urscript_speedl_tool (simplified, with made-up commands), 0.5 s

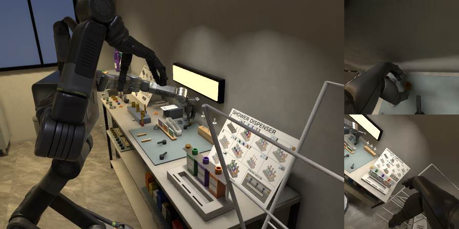R -93 188 703, 0 100 0, 87 0 49, 96, tips 15 -12 123, 21 106 124, 4 106 125, -13 107 122, -28 104 102. L 110 679 1614, 0 100 -1, -48 0 -88, 35, tips 15 -22 124, 24 -72 126, 6 -72 125, -10 -40 66, -22 -40 60. Base. Camera 736, -1 37 93, 100 2 0

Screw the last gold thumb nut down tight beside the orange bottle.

right: speedl(in_tool([0.000, -0.001, 0.000, 0.00, 0.00, 0.00]), a=5)
right: rq_move(0)
right: set_thumb([0.000, 0.000, 0.000])
right: set_index([0.000, 0.000, 0.000])
right: set_middle([0.000, 0.000, 0.000])
right: set_ring([0.000, 0.000, 0.000])
right: set_little([0.000, 0.000, 0.000])
left: speedl(in_tool([-0.001, -0.001, 0.025, 0.00, 0.00, 0.00]), a=5)
left: rq_move(163)
left: set_thumb([0.000, 0.000, 0.000])
left: set_index([0.000, 0.000, 0.000])
left: set_middle([0.000, 0.000, 0.000])
left: set_ring([0.000, 0.000, 0.000])
left: set_little([0.000, 0.000, 0.000])
set_base([0.000, 0.000, 0.000])
